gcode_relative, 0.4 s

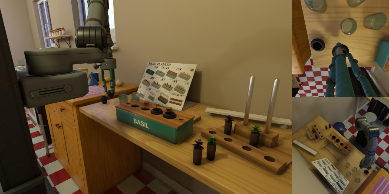R 461 288 113, 1 1 -100, 71 -71 0, 45. Base. Camera -111 -639 370, 66 69 -28, 72 -70 -2

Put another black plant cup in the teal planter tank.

G91 G1 X-8.4 Y-85.4 Z30.1 A-0.2 B0.1 C-3.3 S43.1
